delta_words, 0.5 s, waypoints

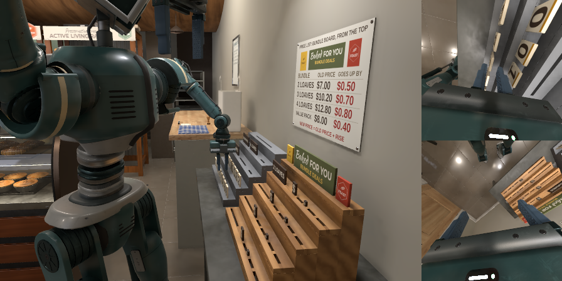R -52 -55 532, 0 100 0, 42 0 91, 110. L 52 383 1173, 1 100 -1, 100 0 9, 22. Base. Camera 1288, 0 22 98, 100 0 0

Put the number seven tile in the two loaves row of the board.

R right 0 L left 2 down 24 away 1 tipaway 0
